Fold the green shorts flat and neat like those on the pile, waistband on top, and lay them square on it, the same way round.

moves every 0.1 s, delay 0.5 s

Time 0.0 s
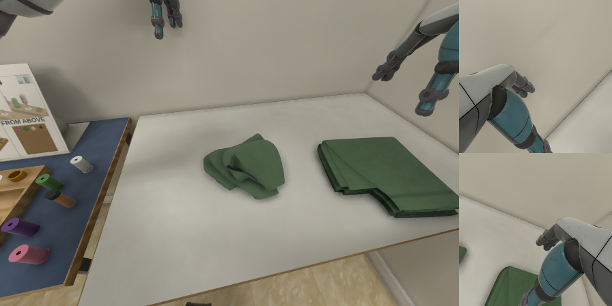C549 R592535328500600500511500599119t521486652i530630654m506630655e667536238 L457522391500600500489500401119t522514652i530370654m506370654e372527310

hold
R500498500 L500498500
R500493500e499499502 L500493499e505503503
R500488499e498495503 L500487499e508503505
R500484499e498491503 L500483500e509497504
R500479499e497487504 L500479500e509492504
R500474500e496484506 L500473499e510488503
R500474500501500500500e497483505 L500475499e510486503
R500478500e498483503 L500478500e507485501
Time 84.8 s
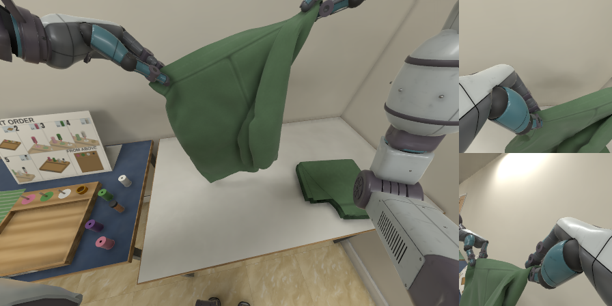C549 R541507349427566514447431549000t521545654i535561654m505561653e608597298 L464534336578562509513498401000t520454654i526435655m507439655e334553257

hold
R501499500500501499500
R501500500501503498500 L500499501
R500500499503505497500 L500498501
R500501499505508496500 L500498501500500501500
R500501499506510495500 L499497501
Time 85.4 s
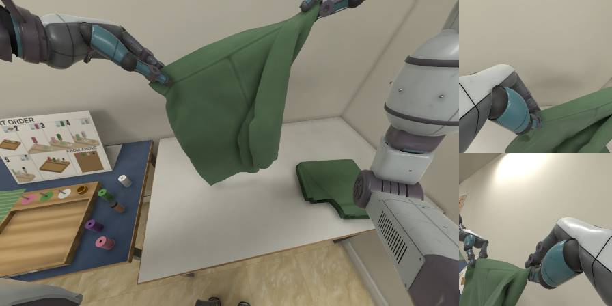C549 R541507349427566514447431549000t521545654i535561654m505561653e608597298 L464534336578562509513498401000t520454654i526435655m507439655e334553257

R500501499506511494500 L499497501
R500502499508510494500 L500497501500499501500
R500502499509509493500 L500497501
R500503500509509492500 L500496502
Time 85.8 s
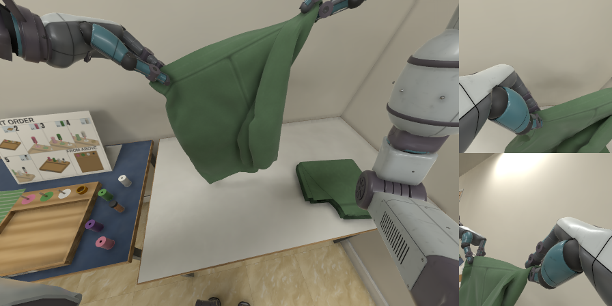C549 R541507350430568521448431550000t520545654i535561654m505561653e611596297 L464533337578562509513498401000t520454654i526435655m507439655e335553258

R499503499510508493500e524493486 L500496502500500501500
R499504499511507493500e546484471 L499497501
R501504500511505494500e558475461 L500497500500499501500
R502504499512503495500e559470454 L501495500
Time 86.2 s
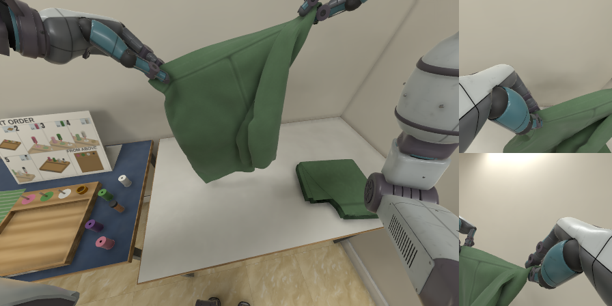C549 R541509350440571538450430551000t520545654i535561654m505561653e615596295 L464532337577564510514498401000t520454654i526435655m507439655e336554261

R502506499513502496500e556468451 L501496501
R502507501513500498500e552464447 L499497501500500501500
R502508502513498499500e547461446 L498498501
R503506501513496501500e543453445 L499497501500499501500
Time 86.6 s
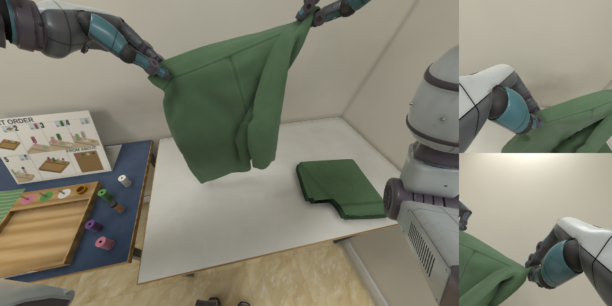C549 R541510351454570555447429546000t520545654i535561654m505561653e632588284 L464531338576564510514498401000t520454654i526435655m507439655e337555263

R503507501512494503500e538445447 L500498501500499501500
R504506501510494503500e528444456 L500497501
R503504501507495502500e517456471 L499497500
R503503501504495502500e510465479 L499498500
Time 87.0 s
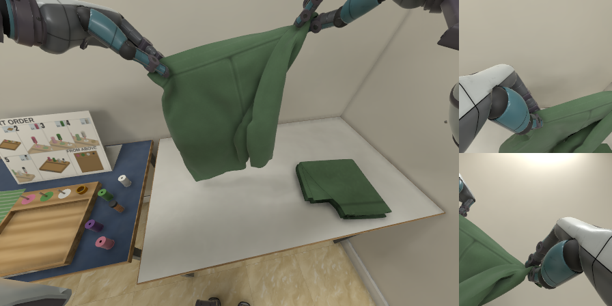C549 R541512352459561568444424534000t520545654i535561654m505561653e654573263 L464529339575565510515498401000t520454654i526435655m507439655e337555265

R502503502503496502500 L499499501
R502502502504496502500 L499498501500500501500
R503503501503496501500
R504502501503497501500 L500499500
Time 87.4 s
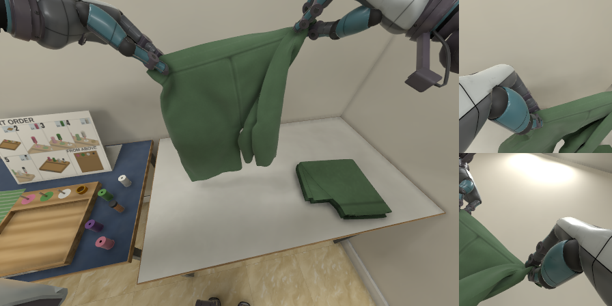C549 R542514353453548574444419517000t520545654i535561654m505561653e666552246 L464529339574566511516499401000t520454654i526435655m507439655e338556268

R502502501503497501500 L500499500
R503502501503497501500e501477494
R503502501503497501500 L499499501500499500500
R503501501503497501500 L499498500
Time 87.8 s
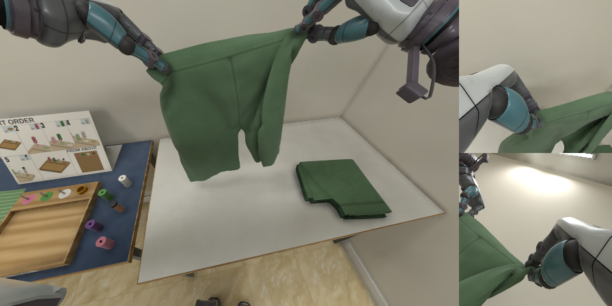C549 R542515354447542574445417508000t520545654i535561654m505561653e669539240 L464528339574567511516499401000t520454654i526435655m507439655e339555269

R503502501502497501500
R503503502503496501500 L499498500
R503504503506493500500 L499497501500500501500
R503505503508490499500 L499497502
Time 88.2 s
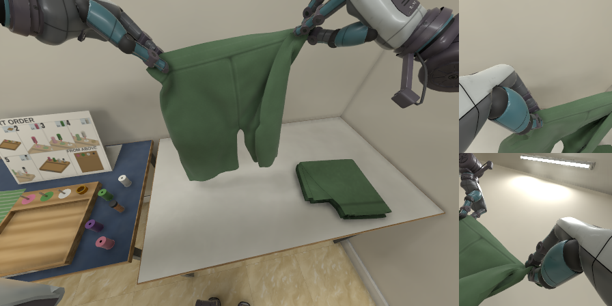C549 R543515354443537574446416501000t520545654i535561654m505561653e670530238 L464528340574567511516499401000t520454654i526435655m507439655e339556270

R504506504509488499500 L499497502
R504506504508488498500 L499496502500499501500
R504505504507488496500e495490515 L500496501
R504504504507488495500e494485516 L500496501
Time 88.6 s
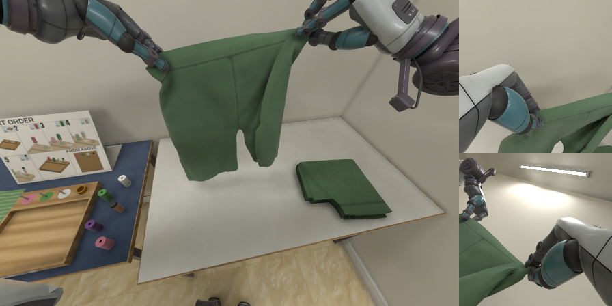C549 R543516354438532572448415493000t520546654i535561655m505561653e669528239 L464527340573567512517499401000t520454654i526435655m507439655e340556271

R504504504507488494500e494484516 L499496501
R503503504507489493500e493485517 L498496501500499501500
R503503504506489493500 L499497501
R504502504505489492500 L499496501
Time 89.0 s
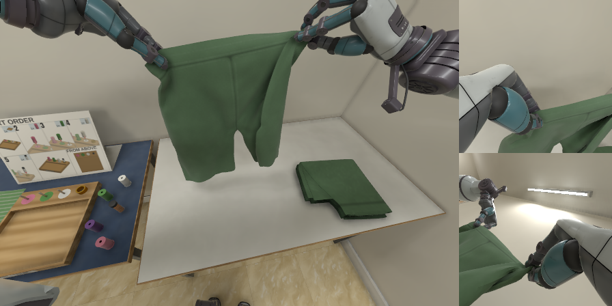C549 R544518355427525564449418473000t521546654i535561655m505561653e668525244 L464526340572568512517499402000t520454654i526435655m507439655e341555273

R504503504504489491500 L499497501500500501500
R504502504504490490500 L499496501
R504502504504490489500 L499496501
R503501504504491489500e489479515 L498496501500499501500
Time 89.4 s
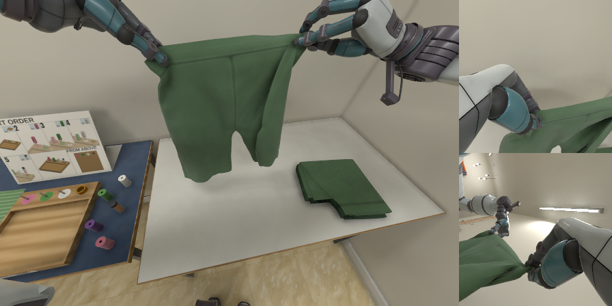C549 R544520356419525553448427455000t521546654i535561655m505561653e665520251 L464525341571569513518499402000t520454654i526435655m507439655e342555276

R503500503503492490500e487471513 L498496501
R503500502502493492500e488471509 L498496501
R503500502501495494500 L497498501
R503498502501498496500e494485503
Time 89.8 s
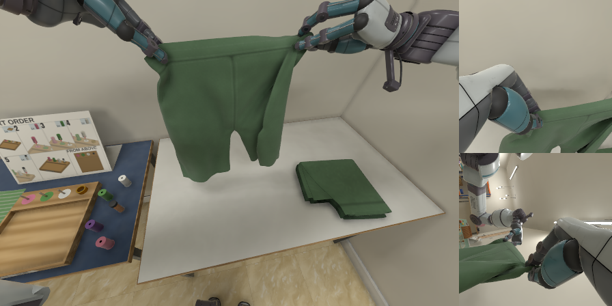C549 R545521357415532542448437442000t521546654i535561655m505561653e661514258 L465524342570570513518499402000t520454654i526435655m507439655e343555278

L498498500
R504499500500500499500
hold
hold
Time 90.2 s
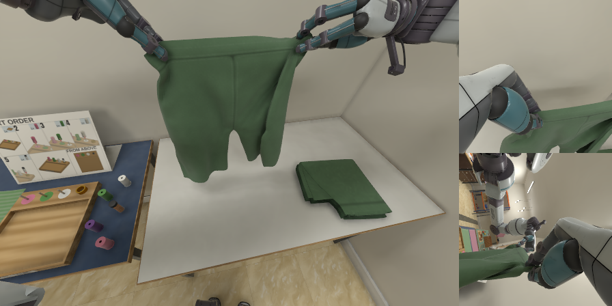C549 R545522357415540533448446433000t521546654i535561655m505561653e656504263 L465522342569571513519500402000t520454654i526435655m507439655e344555280

hold
hold
hold
hold
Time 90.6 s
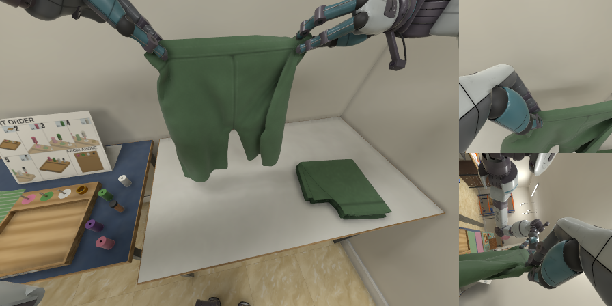C549 R545522357415542533448448432000t521546654i535561655m505561653e655503264 L465523342569571513519500402000t520454654i526435655m507439655e344555280

hold
hold
hold
hold
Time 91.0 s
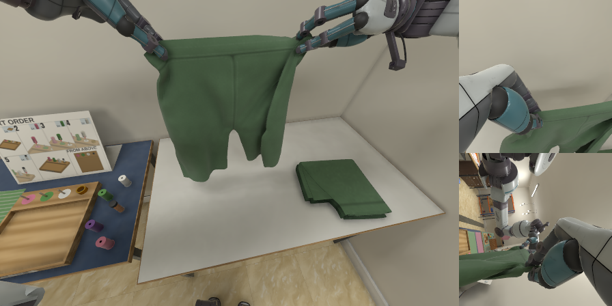C549 R545522357415542533448448432000t521546654i535561655m505561653e655502264 L465523342569571513519500402000t520454654i526435655m507439655e344555280

hold
hold
hold
hold
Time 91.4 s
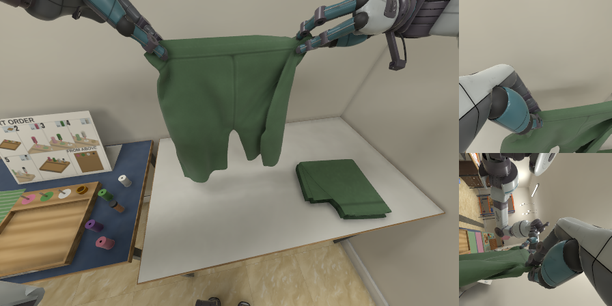C549 R545522357415542533448448432000t521546654i535561655m505561653e655502264 L465523342569571513519500402000t520454654i526435655m507439655e344555280

hold
hold
hold
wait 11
B496497503
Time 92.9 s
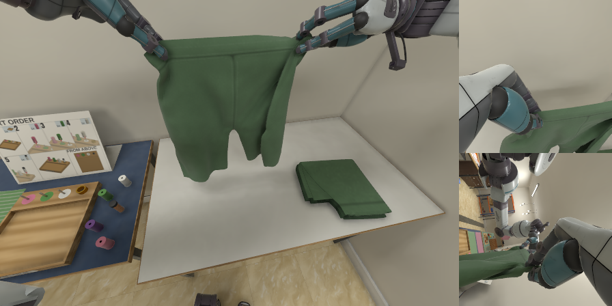C549 R545522357415542533448448432000t521546654i535561655m505561653e655502264 L465523342569571513519500402000t520454654i526435655m507439655e344555280

B487493508
B477487513
B468481519
B461476524
B454472528
B449468530
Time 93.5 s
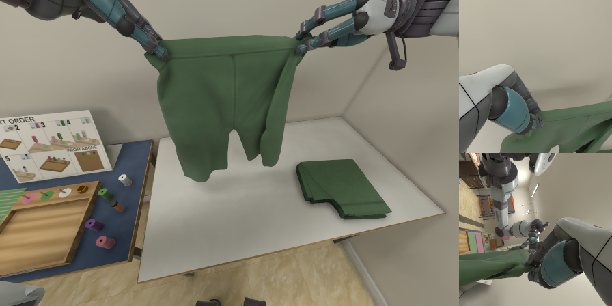C549 R545523357415542532448448432000t521546654i535561655m505561653e655502262 L465523342570571513519499402000t520454654i526435655m507439655e345554278

B446466533
B445465534
B445465534
B447467533
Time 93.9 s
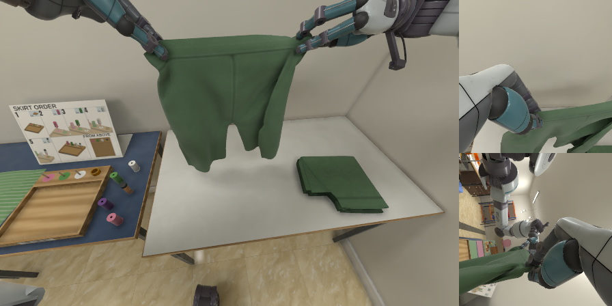C549 R545522357415542532448448432000t521546654i535561655m505561653e655502264 L465522342570571513519500402000t520454654i526435655m507439655e345555280

B450469531
B455472528
B461476524
B469481519
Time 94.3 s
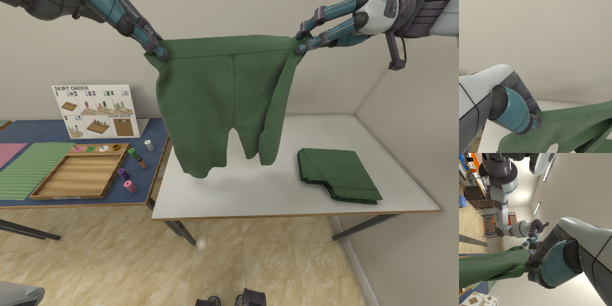C549 R545522357415542532448448432000t521546654i535561655m505561653e655502264 L465522342570571513519500402000t520454654i526435655m507439655e344555280

B477486514
B486492509
hold
hold
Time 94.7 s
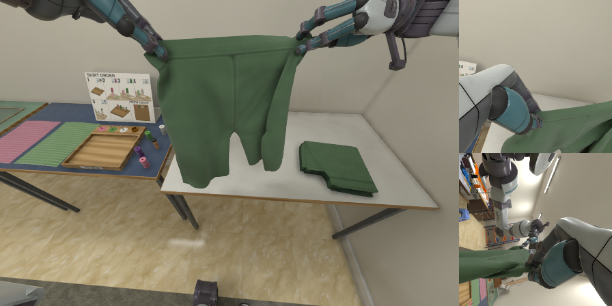C549 R545522357415542533448448432000t521546654i535561655m505561653e655503264 L465522342570571513519500402000t520454654i526435655m507439655e344555280

hold
hold
hold
hold
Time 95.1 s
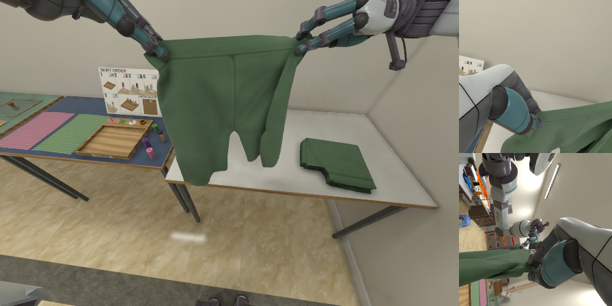C549 R545522357415542533448448432000t521546654i535561655m505561653e655503265 L465522342569571514519500402000t520454654i526435655m507439655e344555281

hold
hold
hold
hold
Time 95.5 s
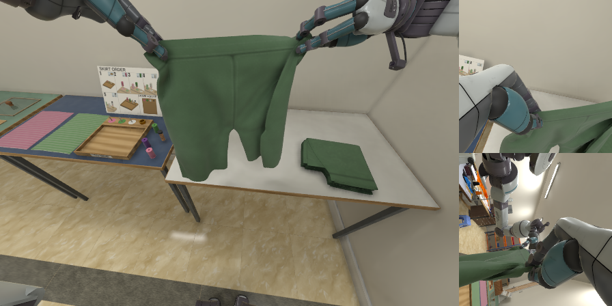C549 R545522357415542532448448432000t521546654i535561655m505561653e655502263 L465523342570571513519500402000t520454654i526435655m507439655e344555279

R500499499500500500500 L500500499
hold
hold
hold
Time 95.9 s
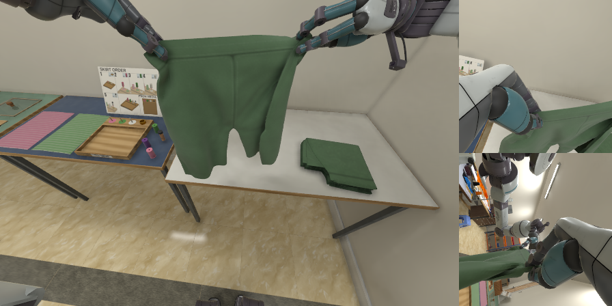C549 R545522357415542533448448432000t521546654i535561655m505561653e655502263 L465523342569571513519500402000t520454654i526435655m507439655e344555280

hold
hold
L499499500
hold
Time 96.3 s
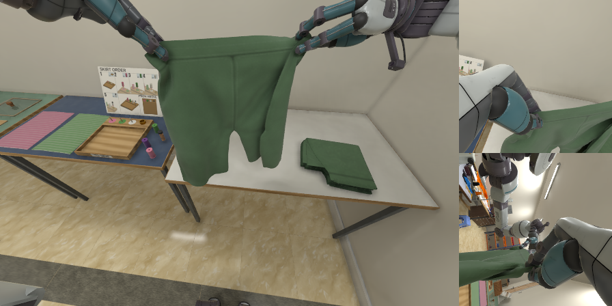C549 R544522357415542532448448432000t521546654i535561655m505561653e655503264 L465523342569571513519500402000t520454654i526435655m507439655e344555280

hold
hold
hold
hold
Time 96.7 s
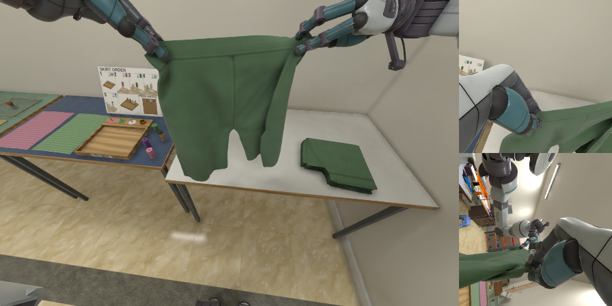C549 R544522357415542532448448432000t521546654i535561655m505561653e655502264 L465523342569571513519500402000t520454654i526435655m507439655e344555280

hold
hold
hold
hold
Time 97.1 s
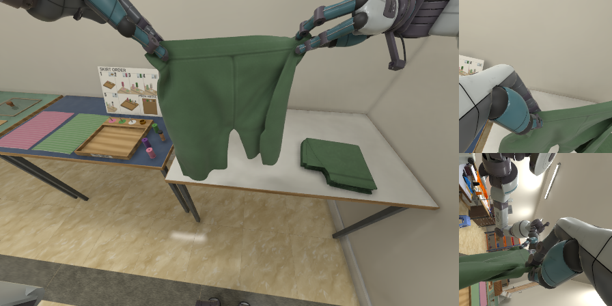C549 R544522357415542532448448432000t521546654i535561655m505561653e655503264 L465523342569571513519500402000t520454654i526435655m507439655e344555280

hold
hold
hold
hold
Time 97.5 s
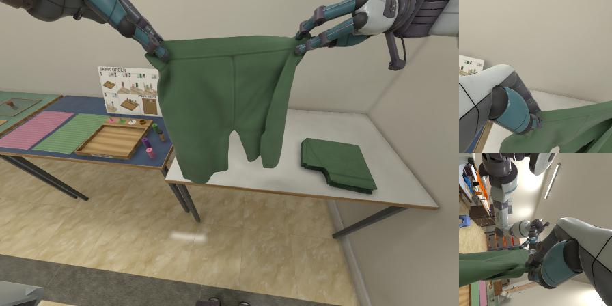C549 R544522357415542532448448432000t521546654i535561655m505561653e655503264 L465523342569571513519500402000t520454654i526435655m507439655e344555280

hold
hold
hold
hold
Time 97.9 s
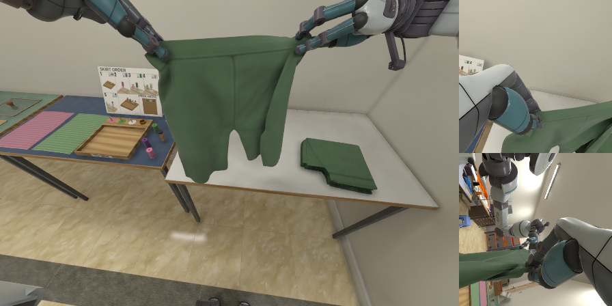C549 R544522357415542532448448432000t521546654i535561655m505561653e655503264 L465523342569571513519500402000t520454654i526435655m507439655e344555280

hold
hold
hold
hold
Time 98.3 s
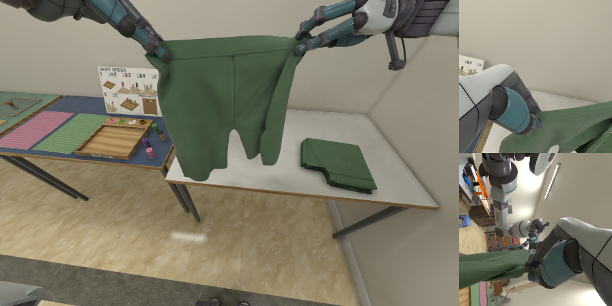C549 R544522357415542532448448432000t521546654i535561655m505561653e655503264 L465523342569571513519500402000t520454654i526435655m507439655e344555280

hold
hold
hold
hold
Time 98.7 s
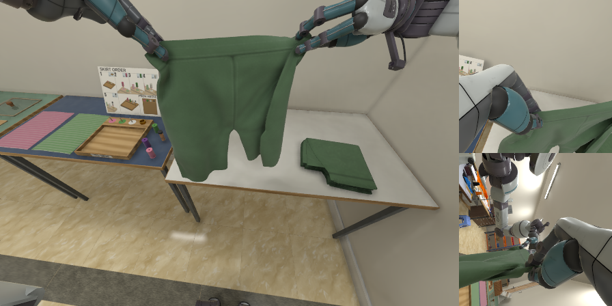C549 R544522357415542532448448432000t521546654i535561655m505561653e655503264 L465523342569571513519500402000t520454654i526435655m507439655e344555280

hold
hold
hold
hold
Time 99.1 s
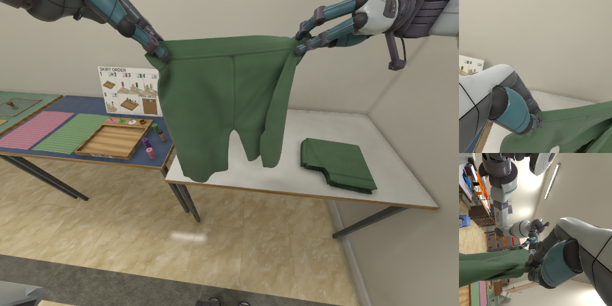C549 R544522357415542532448448432000t521546654i535561655m505561653e655503264 L465523342569571513519500402000t520454654i526435655m507439655e344555280

hold
hold
hold
hold
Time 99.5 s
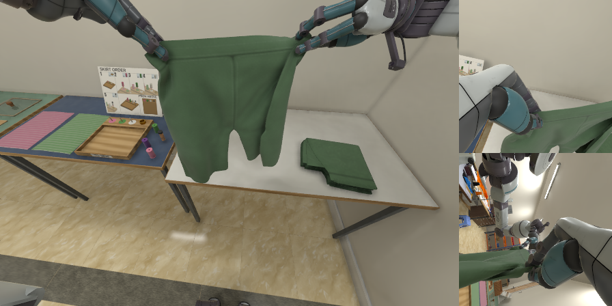C549 R544522357415542532448448432000t521546654i535561655m505561653e655503264 L465523342569571513519500402000t520454654i526435655m507439655e344555280

hold
hold
hold
hold
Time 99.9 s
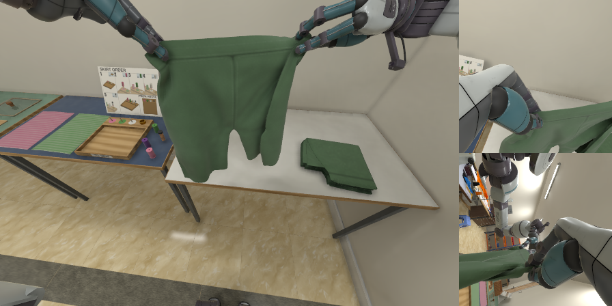C549 R544522357415542532448448432000t521546654i535561655m505561653e655503264 L465523342569571513519500402000t520454654i526435655m507439655e344555280

hold
hold
hold
hold
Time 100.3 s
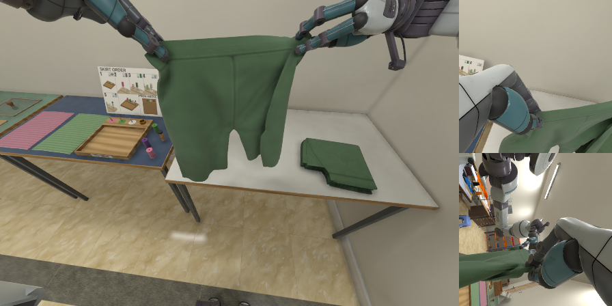C549 R544522357415542532448448432000t521546654i535561655m505561653e655503264 L465523342569571513519500402000t520454654i526435655m507439655e344555280

hold
hold
hold
hold
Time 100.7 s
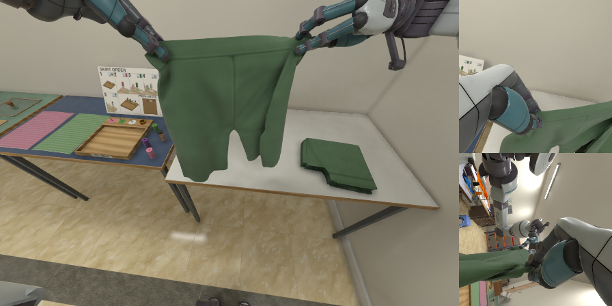C549 R544522357415542532448448432000t521546654i535561655m505561653e655503264 L465523342569571513519500402000t520454654i526435655m507439655e344555280

hold
hold
hold
R502500498
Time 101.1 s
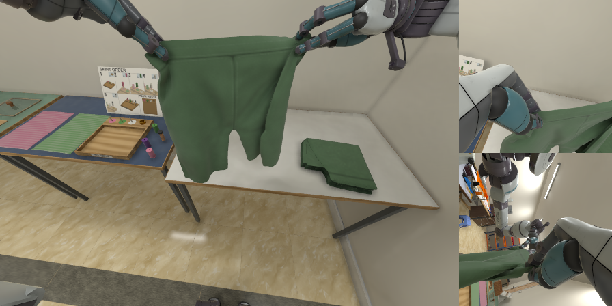C549 R544522357415542532448448432000t521546654i535561655m505561653e655503264 L465523342569571513519500402000t520454654i526435655m507439655e344555280

R502500495 L499500498500501499500
R503501489 L499501496500502498500
R503501483499500501500 L498501495500502497500
R503503477 L498503493500503496500
R503505473499501501500e511504477 L499506492500505495500
R503507469499501502500e512504473 L499508492501506494500
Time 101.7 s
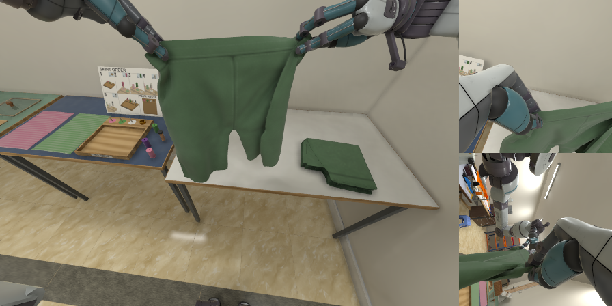C549 R545523356415542532448448432000t521546654i535561655m505561653e656503263 L465523342570570513518500402000t520454654i526435655m507439655e344555279

R503510467498500502500e512509474 L498510492501506493500
R503512470e511510476 L499512493501506493500e482489459
R503512474498500501500e509508479 L500513494500505494500e482482460
R503512478498500502500e507507482 L500512496500505494500e487485467
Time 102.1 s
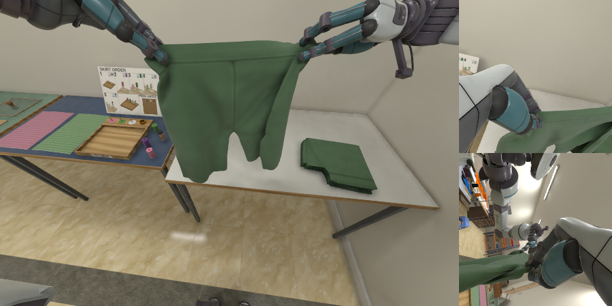C549 R545524347415541533449447433000t521546654i535561655m505561653e660505255 L465525339574567509513499401000t520454654i526435655m507439655e341556272

R503512483e505507487 L499512498500505494500e493499476
R503512487499500501500e504506490 L499513499500505495500e499517488
R502512490499500501500e503505491 L499513499500505495500e504530494
R502517491498500501500e503507494 L499517500500505494500e509549497
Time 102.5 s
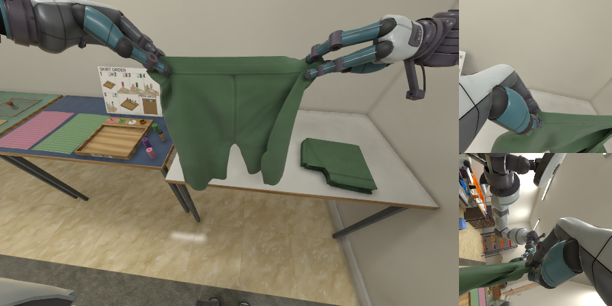C549 R546529334414540532449444434000t521546654i535561655m505561653e665509245 L465529336580559503505499400000t520454654i526435655m507440655e334553257

R502521493498500501500e502507497 L498521501501505493500e514557496
R502528497498499500500e500503503 L498529502
R502532501e498498508 L499532503500501501500
R503534503499499498500e496496512 L499534504500499504500
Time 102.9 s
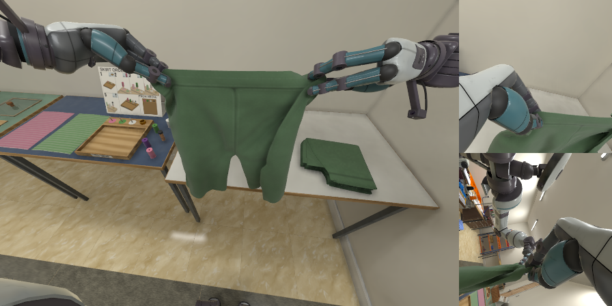C549 R547535328413538532451442435000t520546654i535561655m505561653e667512239 L466535335585553497497499400000t520454654i526435655m507440655e333558251

R503536505498499497500e496498514 L499535505500498504500
R503534509498500497500e495498516 L500534508500498504500
R503532512498500497500e494497518 L500532512500498505500
R504526520498501496500 L500525520501497505500
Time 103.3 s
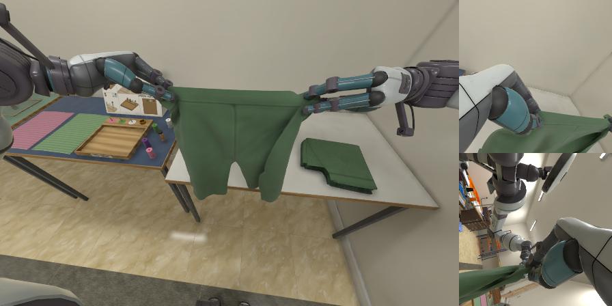C549 R547546326413538531452441436000t520546654i535561655m505561653e667514241 L466546335587549493492500400000t520454654i526435655m507440655e338576248

R504518529498502496500 L501517528501497506500e507503521
R505513533498502496500e491501524 L503512533500497506500
R506510535498502497500 L503509536500496505500
R507509536498502497500e491504523 L503507535500497504500
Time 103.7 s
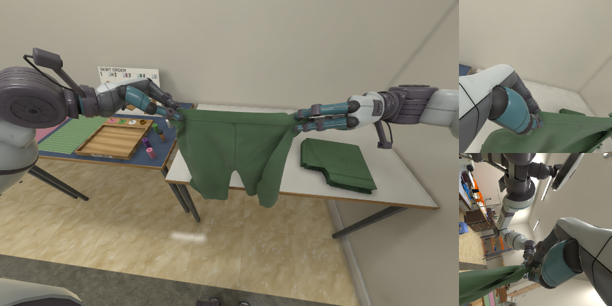C549 R547561329414541529450441437000t520546654i535561655m505561653e664513248 L466561338584555495495499400000t520454654i526435655m507440655e339580246

R506507535498502497500e490505524 L502506534500497504500
R505508534498502498500e489502523 L502507534501497504500
R505511534498503498500e487501524 L502510534501497504500
R506512534498504497500 L502511534501497504500
